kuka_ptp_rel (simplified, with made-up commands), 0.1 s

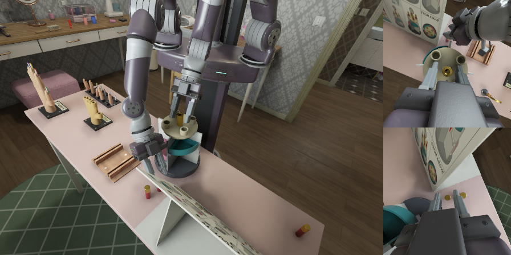R joints -6 35 71 41 69 25 -109, 540 -48 102, 32 44 -84, 81 -59 0, 31. L joints -43 25 20 124 47 -22 -16, 385 -27 224, 49 -9 -87, -18 -98 0, 44. Torso joints 782. Base. Camera 871 96 618, -74 -12 -66, -24 97 9

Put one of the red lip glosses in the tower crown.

R: PTP_REL {A1 -0.33, A2 0.78, A3 0.91, A4 -1.18, A5 1.48, A6 -0.81, A7 -0.40}
L: PTP_REL {A1 0.10, A2 -1.07, A3 -2.05, A4 1.57, A5 2.77, A6 1.04, A7 -3.08}
